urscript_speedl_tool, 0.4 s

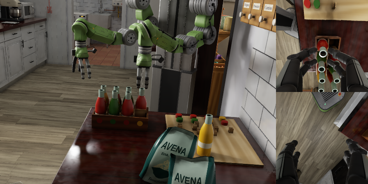R -294 440 1515, 0 100 0, 53 0 -85, 126, tips 18 -74 147, 18 74 147, -18 74 147, -18 -74 147. L 45 404 1261, -1 100 -1, -5 -1 -100, 28, tips 19 23 146, 18 -22 146, -18 -21 146, -18 22 147. Base. Camera 604, 2 33 94, 100 -6 0

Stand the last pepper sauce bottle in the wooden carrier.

speedl(in_tool([0.000, 0.000, 0.000, 0.00, 0.00, 0.00]), a=5) # right
rq_move(0) # right
set_thumb([0.000, 0.000, 0.000]) # right
set_index([0.000, 0.000, 0.000]) # right
set_middle([0.000, 0.000, 0.000]) # right
set_ring([0.000, 0.000, 0.000]) # right
speedl(in_tool([0.106, 0.107, -0.031, 0.00, 0.00, 0.00]), a=5) # left
rq_move(199) # left
set_thumb([0.000, 0.000, 0.000]) # left
set_index([0.000, 0.000, 0.000]) # left
set_middle([0.000, 0.000, 0.000]) # left
set_ring([0.000, 0.000, 0.000]) # left
set_base([0.000, 0.000, 0.000])
